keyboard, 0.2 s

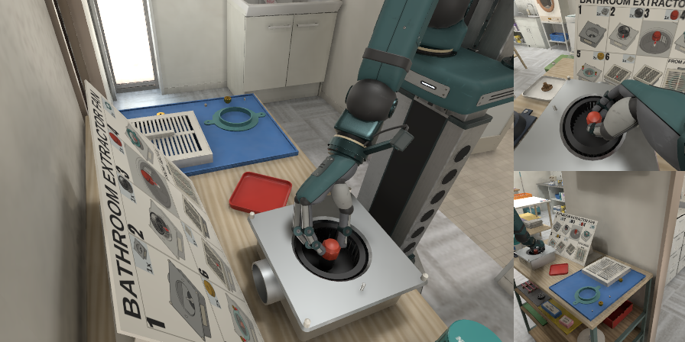R 138 414 328, 24 81 -54, -97 13 -22, 21, tips 13 28 124, 21 64 125, 4 63 124. Base. Camera 496, 3 64 77, 100 -5 0

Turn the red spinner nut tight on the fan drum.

> f1 s1 i4 q6 j4 z3 thumb -4 -9 2 index 1 6 1 middle 0 4 1
